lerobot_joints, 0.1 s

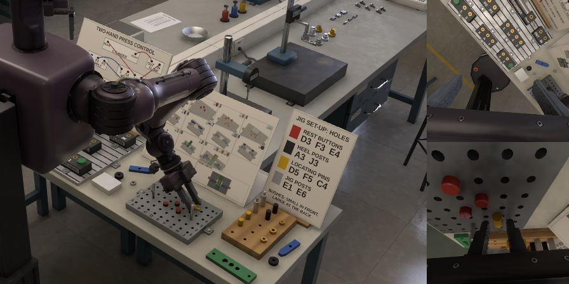R joints 85 8 -140 87 -79 -8 -96, 402 -263 44, -1 -64 -77, 100 -1 0, 26. L joints 166 49 -136 124 -83 46 -172, 368 251 453, 0 0 -100, 64 -77 0, 110. Torso joints 875. Base. Camera -858 -992 1274, 73 39 -57, 52 -85 8
{"right_j1.pos": 85.4, "right_j2.pos": 8.4, "right_j3.pos": -140.5, "right_j4.pos": 86.7, "right_j5.pos": -78.5, "right_j6.pos": -7.8, "right_j7.pos": -96.3, "right_grip.pos": 24, "left_j1.pos": 166.1, "left_j2.pos": 48.7, "left_j3.pos": -136.1, "left_j4.pos": 123.8, "left_j5.pos": -83.3, "left_j6.pos": 45.6, "left_j7.pos": -172.1, "left_grip.pos": 100, "t1.pos": 874.5, "forward.pos": 0.0, "left.pos": 0.0, "turn_left.pos": 0.0}

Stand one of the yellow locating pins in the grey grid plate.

{"right_j1.pos": 84.7, "right_j2.pos": 8.1, "right_j3.pos": -140.7, "right_j4.pos": 85.9, "right_j5.pos": -78.1, "right_j6.pos": -8.1, "right_j7.pos": -96.5, "right_grip.pos": 24, "left_j1.pos": 166.1, "left_j2.pos": 48.8, "left_j3.pos": -136.1, "left_j4.pos": 123.8, "left_j5.pos": -83.3, "left_j6.pos": 45.6, "left_j7.pos": -172.1, "left_grip.pos": 100, "t1.pos": 874.6, "forward.pos": -0.2, "left.pos": 0.0, "turn_left.pos": 0.0}
